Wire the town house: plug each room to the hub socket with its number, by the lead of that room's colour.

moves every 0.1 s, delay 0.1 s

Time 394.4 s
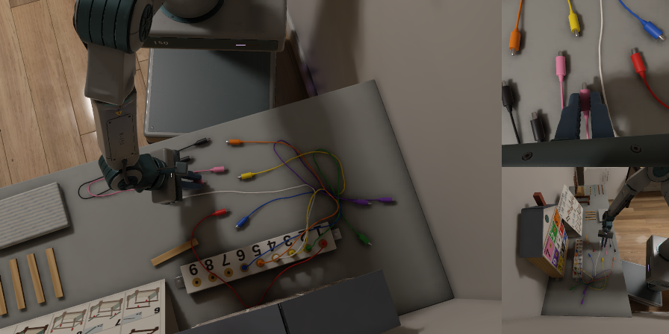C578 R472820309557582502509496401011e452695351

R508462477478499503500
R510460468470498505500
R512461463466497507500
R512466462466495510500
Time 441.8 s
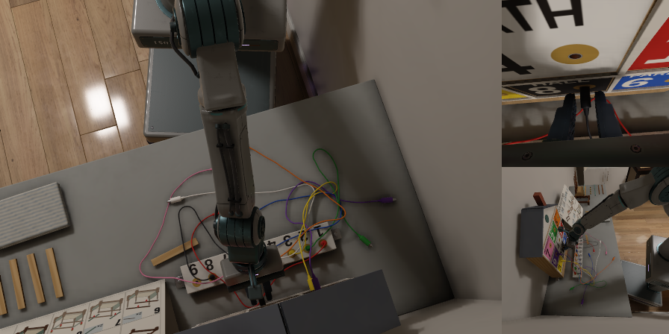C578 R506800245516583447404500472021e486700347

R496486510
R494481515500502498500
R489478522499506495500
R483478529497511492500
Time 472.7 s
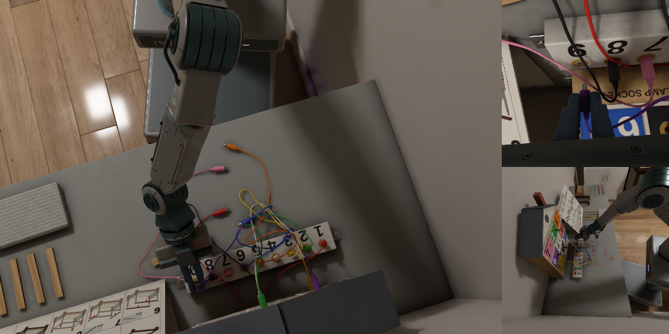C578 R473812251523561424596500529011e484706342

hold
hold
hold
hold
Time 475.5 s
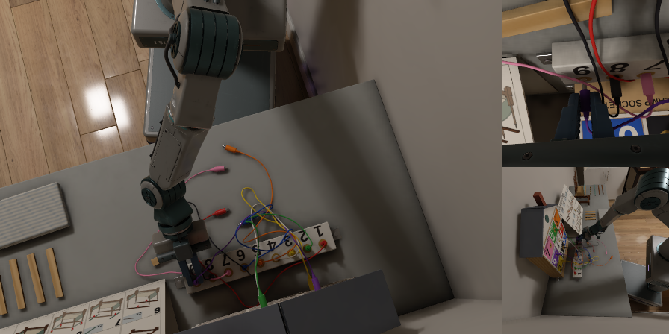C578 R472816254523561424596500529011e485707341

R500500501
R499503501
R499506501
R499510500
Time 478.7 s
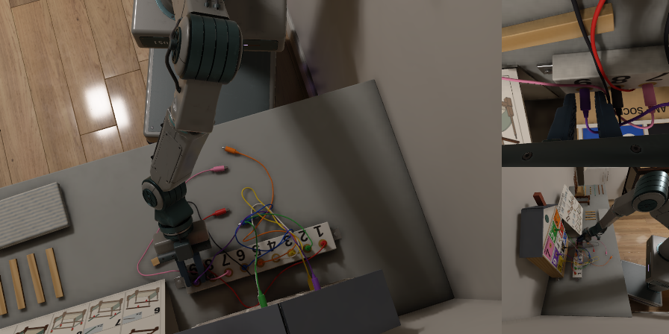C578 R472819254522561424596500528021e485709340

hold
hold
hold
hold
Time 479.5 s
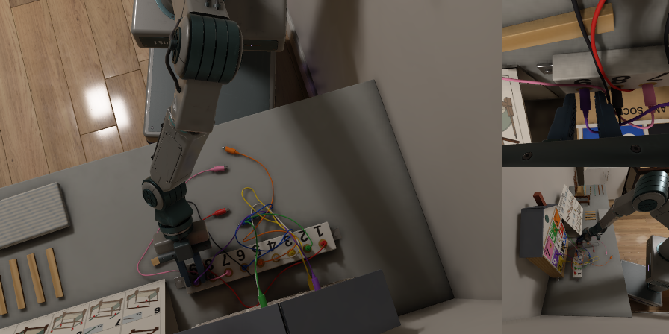C578 R472819254522561424596500528021e485709340

hold
hold
hold
hold
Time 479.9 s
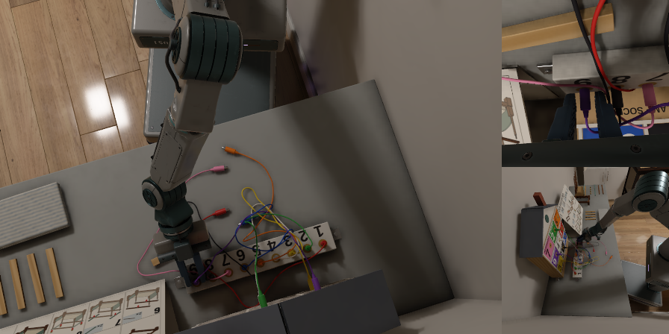C578 R472819254522561424596500528021e485709340

hold
hold
R500499501
R499498503
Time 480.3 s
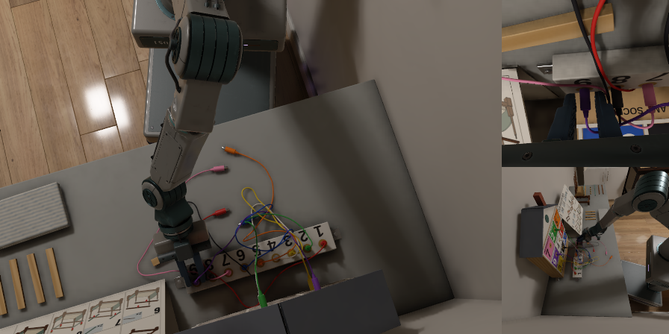C578 R472819254522561424596500528021e485709340

R498495506
R497491511e501492506
R497487515500498500500e500488509
R499486521500493501500
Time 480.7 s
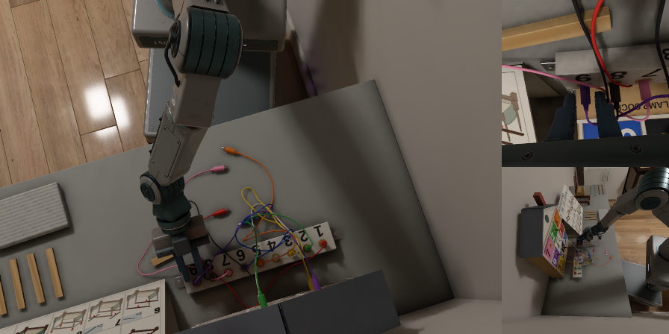C578 R471816258523561424596500529021e485706342

R501485524500488503500
R507486526501480504500
R512489526502473503500
R516494526502466502500
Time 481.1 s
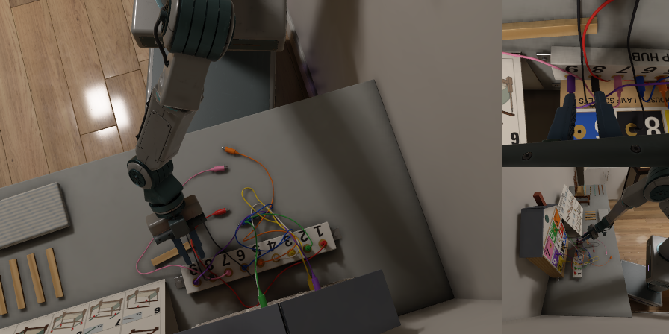C578 R474810270543564436582504558021e480699347

R517497526503461500500
R517500525504458498500e484514486
R513503525504458496500e487522481
R511508524503459495500e487529477
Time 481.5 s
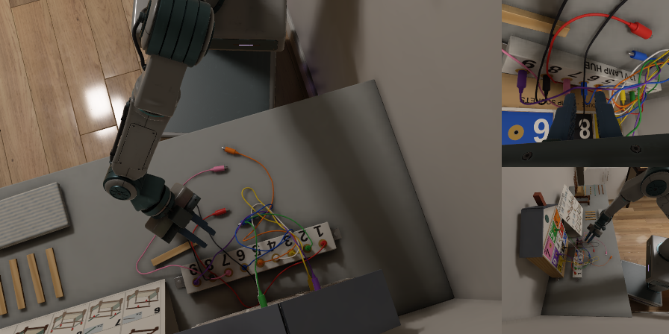C578 R480810280572563472537499593021e473703342

R509510522501461494500e488532476
R509513517500465495500
R510515511499471496500
R512515506498479498500
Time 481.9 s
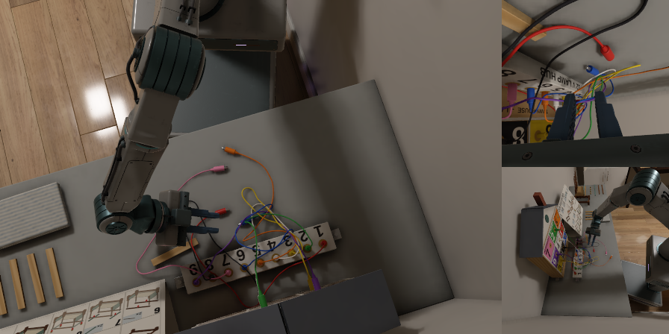C578 R484814286581558505495498600021e469716334

R511513502498486499500
R511509500499493499500
R508506498
R505503498
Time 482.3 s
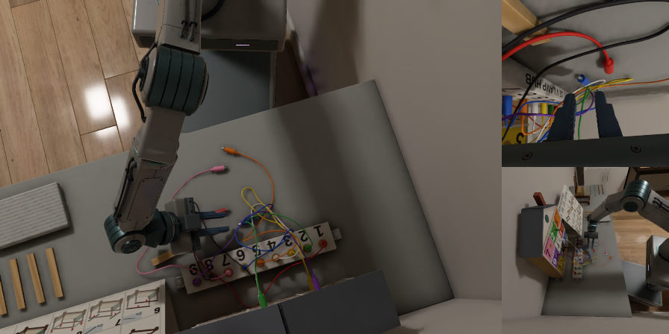C578 R488818286581557515482500598021e471721331

hold
hold
R499499500
hold
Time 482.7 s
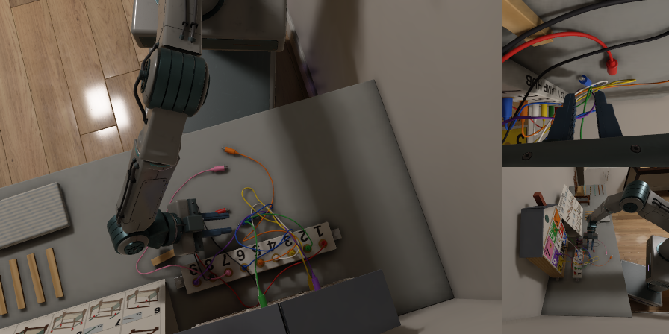C578 R488818286581557514483500598021e471721331

hold
hold
hold
hold
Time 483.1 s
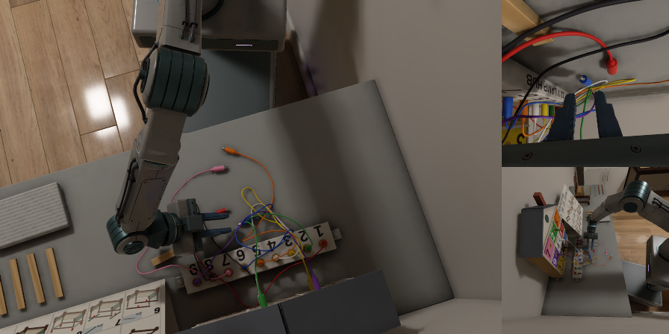C578 R488818286581557514483500598021e471721331

R502501501
R505503501
R510507502
R514510503
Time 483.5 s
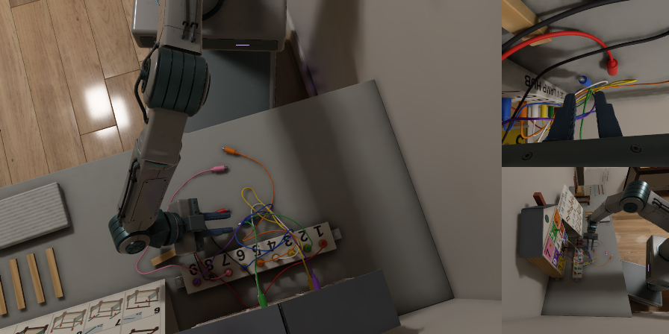C578 R491820286581557514483500598021e472721331

R516511503
R516510503
R513508503
R509507502
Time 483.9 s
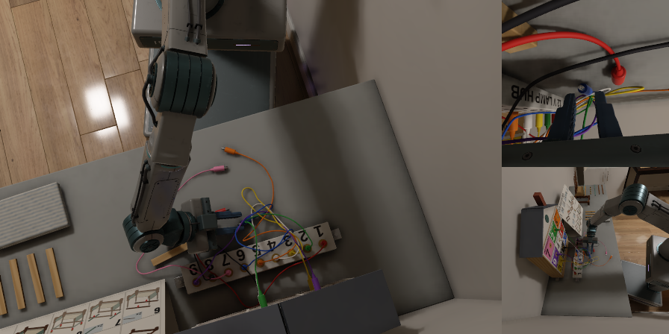C578 R497824287581557514483500598021e474723330

R505505501
R503503500
R502500500
hold
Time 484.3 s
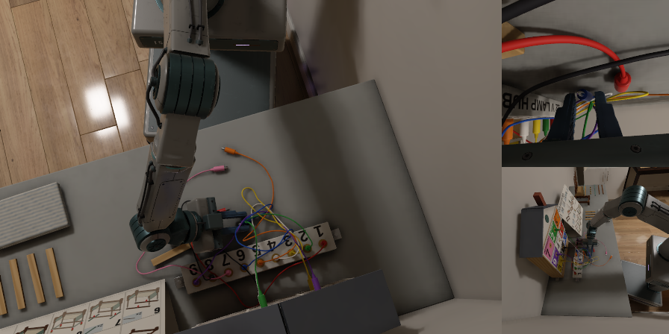C578 R498825287581557514483500598021e475724330

R500500500500500500479
hold
hold
hold
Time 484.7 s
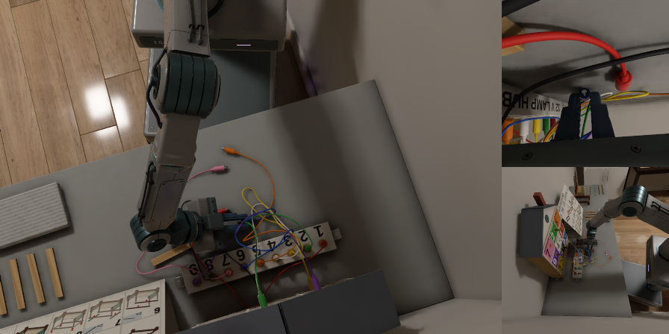C578 R498825287581557514483500598011e475723330

hold
hold
R496499500
R491496500e499499500
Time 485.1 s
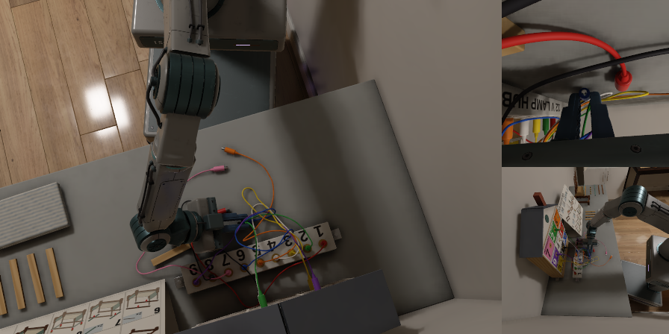C578 R498825287581557514483500598011e475723330

R484492500e496497501
R478490501
R472489505
R469490512
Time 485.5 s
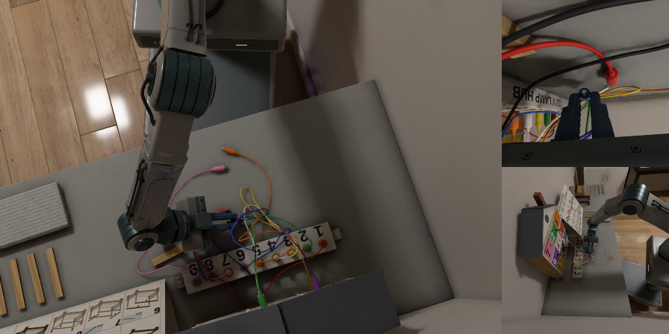C578 R490822288581557514483500598011e472722331

R468492520
R469495526
R474501527500500500500
R480507526e493498501
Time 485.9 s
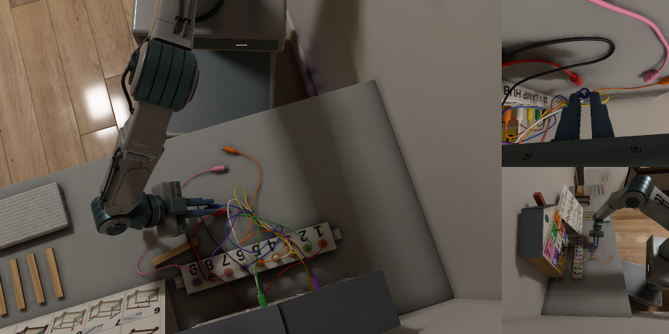C578 R477819298581557514483500599011e465717333

R488512520
R494513513
R499511506
R501507502
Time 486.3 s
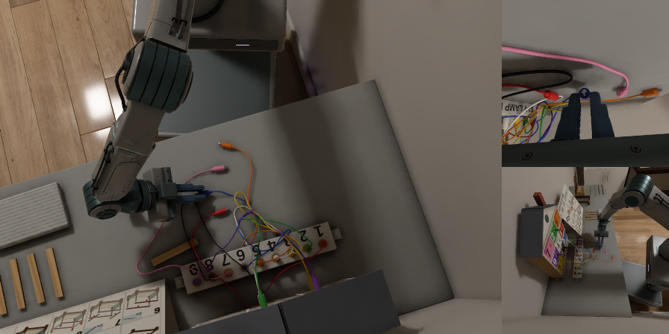C578 R474824304581557514483500599011e464719332

R501503500
R500501500500500500510
hold
hold
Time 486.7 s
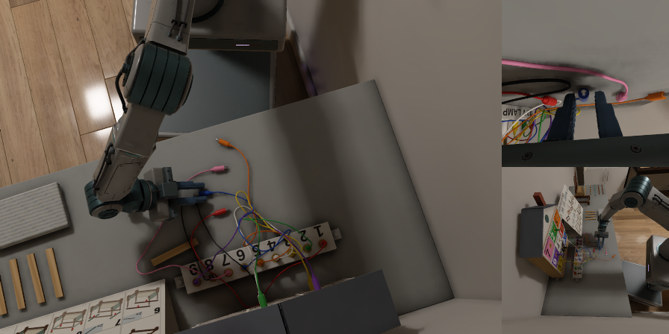C578 R474825304581557514483500598021e464720332

hold
hold
hold
hold
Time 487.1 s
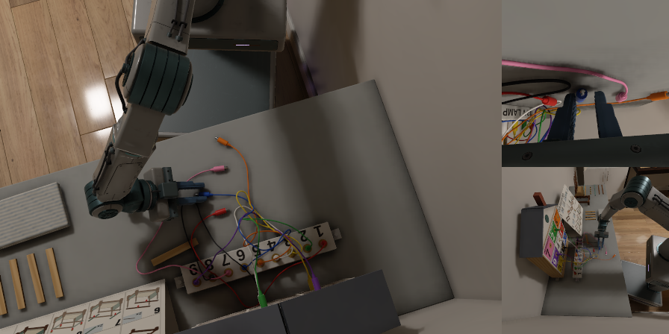C578 R474825304581557514483500598021e464720332

hold
hold
hold
hold
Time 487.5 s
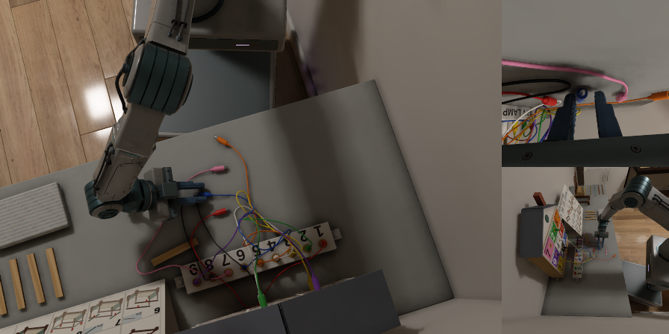C578 R474825304581557514483500598021e464720332

hold
hold
hold
hold
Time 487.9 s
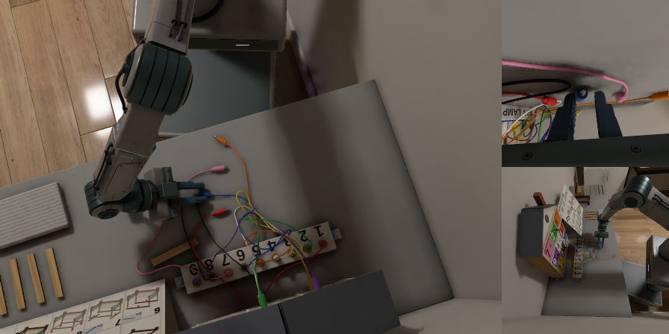C578 R474825304581557514483500598021e464719332

hold
hold
hold
hold
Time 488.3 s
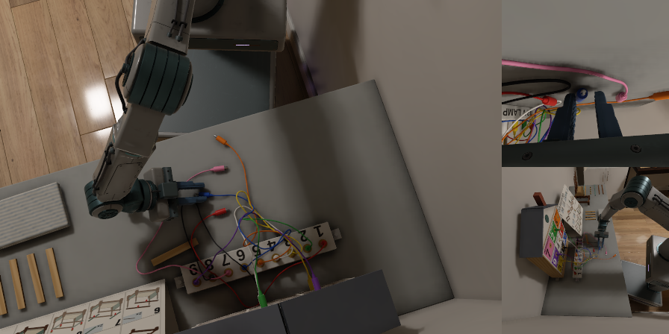C578 R474825304581557514483500598021e464720332

hold
hold
hold
hold
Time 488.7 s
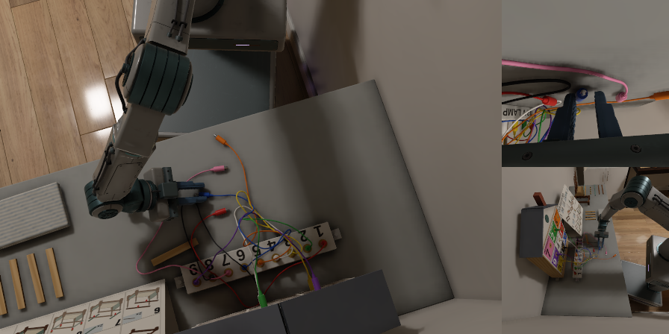C578 R474825304581557514483500598021e464720332

hold
hold
hold
hold
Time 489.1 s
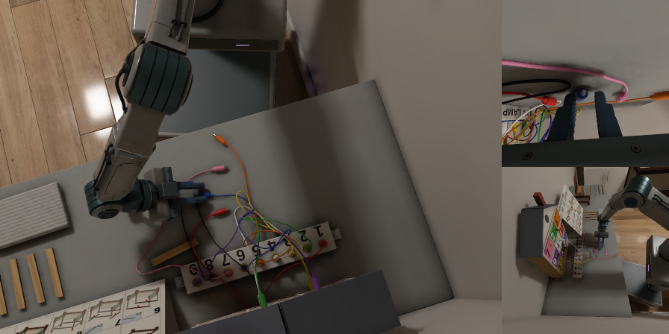C578 R474825304581557514483500598021e464719332

hold
hold
hold
hold
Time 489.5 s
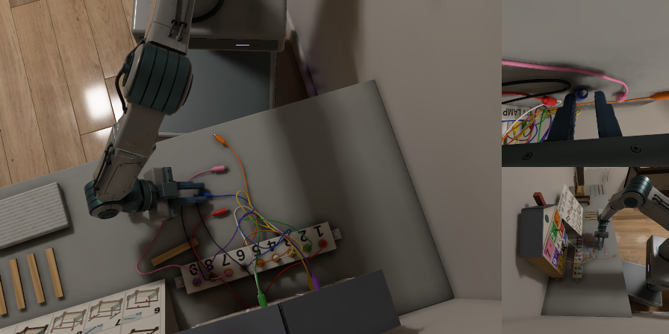C578 R474825304581557514483500598021e464720332

hold
hold
hold
hold
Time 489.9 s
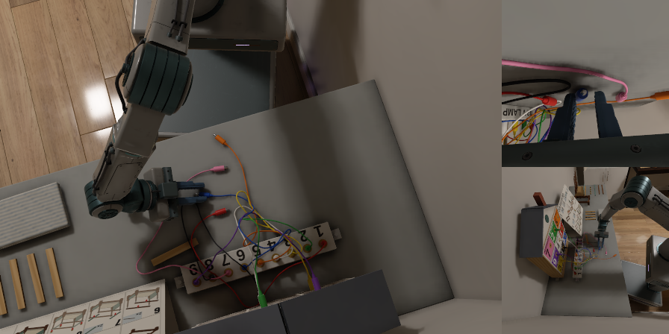C578 R474825304581557514483500598021e464720332

hold
hold
hold
hold
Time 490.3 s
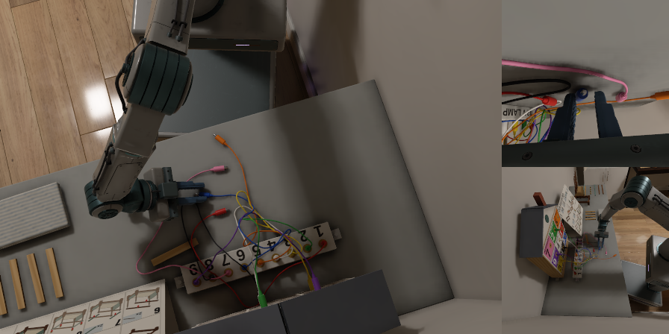C578 R474825304581557514483500598021e464720332

hold
hold
hold
hold
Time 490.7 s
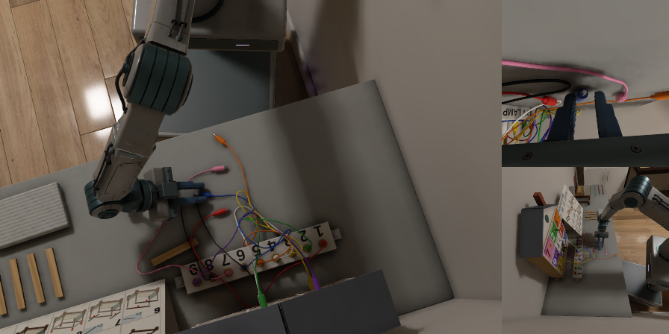C578 R474825304581557514483500598021e464720332

hold
R499496500
R497492500
R496485499499501501500
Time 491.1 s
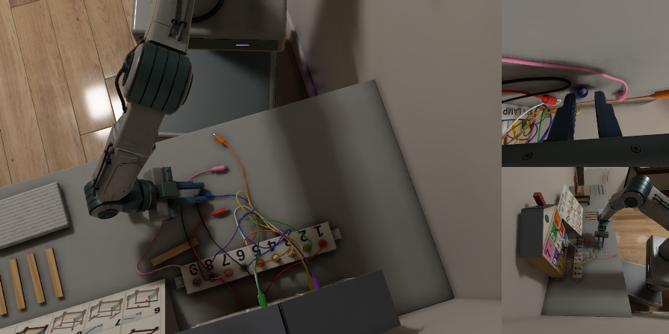C578 R474823304581557514483500599021e464718332

R496479499497502503500
R500475498493504508500
R503475497488506514500
R506478495483509521500e532450540
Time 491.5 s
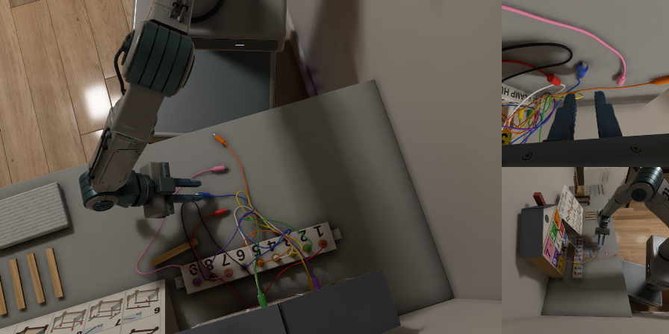C578 R474813303572569501489510599021e468706340

R508483495480512526500
R507488495479513529500
R504491495480513531500
R501492495483512532500
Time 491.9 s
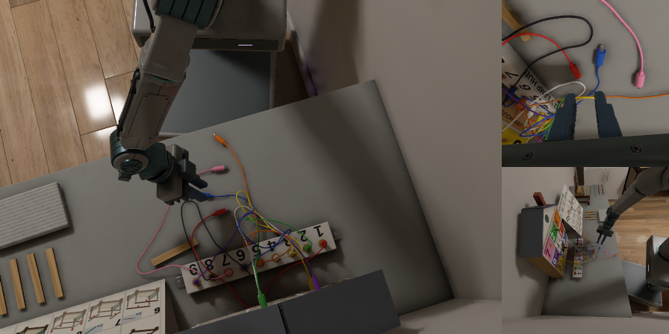C578 R476809301541587472496532595021e482687360

R501492495486512531500
R501493497490512528500
R501495499494510524500e530497523
R502496499498508519500e546508517
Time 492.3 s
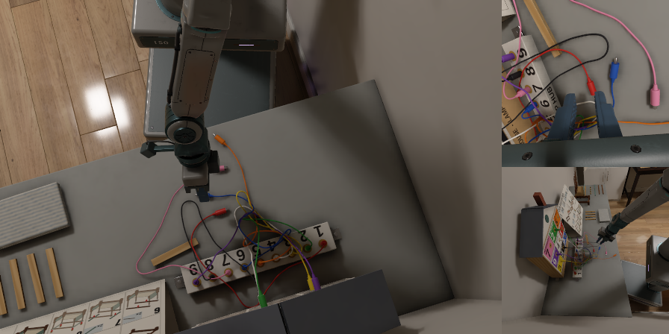C578 R476806300496590456494544590021e493681374

R502497499501507515500e561519516
R503497500504506514500
R504496501508507514500
R506494503513509515500
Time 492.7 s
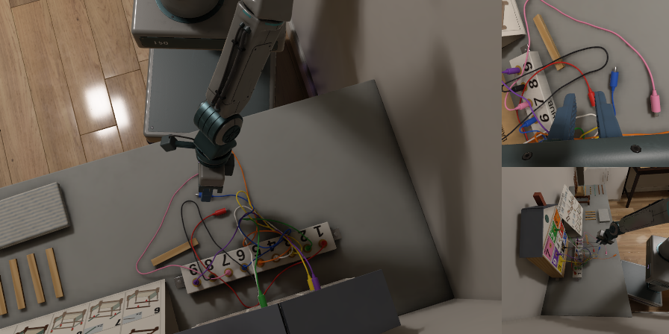C578 R477804300474590464495536593021e523694380

R506493504518511515500
R503496505520512515500
R501502505520512513500
R501508505517509509500
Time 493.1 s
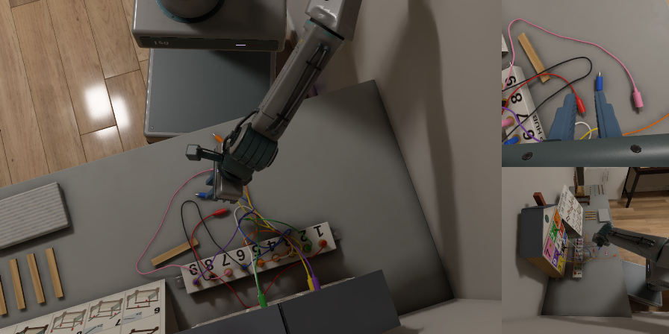C578 R479803301455589491504512599021e544719380

R499512504512506506500
R498513503507503503500
R498513501
R499508500
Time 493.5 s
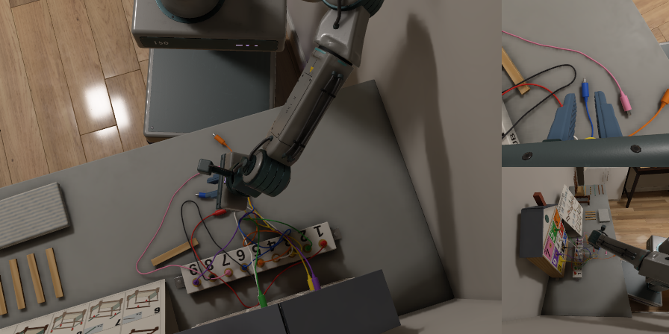C578 R478808303450586505509500600021e545727374

R499504500
hold
hold
hold
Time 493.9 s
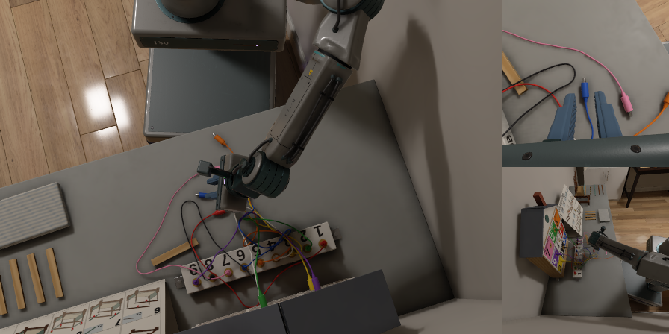C578 R478809303450587504509500600021e545728374

R498504500
R497510500500501500500
R494519500
R493526499
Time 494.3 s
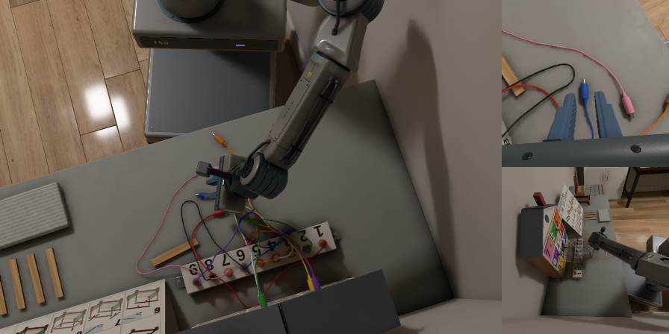C578 R476814303450586505510500599021e545729372

R492529499
R493527499e500516489
R495521500e500515491
R497515499500500500500
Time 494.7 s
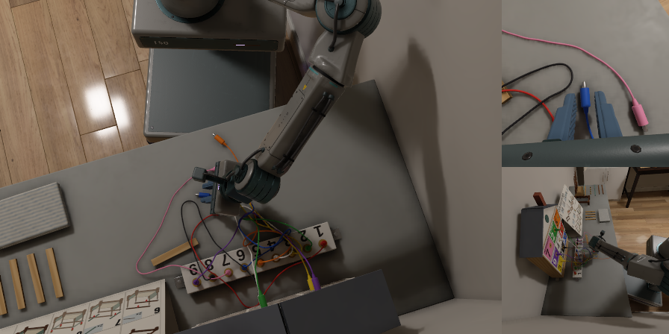C578 R474824302450586505510500599021e544735368

R498510500
R499506500
hold
hold
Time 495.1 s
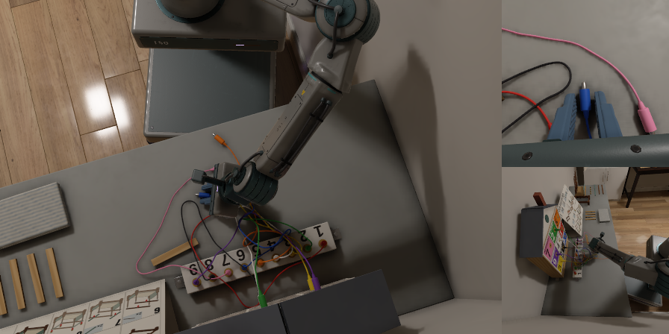C578 R474827302450586505510500599021e544737367

R500500500500500500480
hold
hold
hold
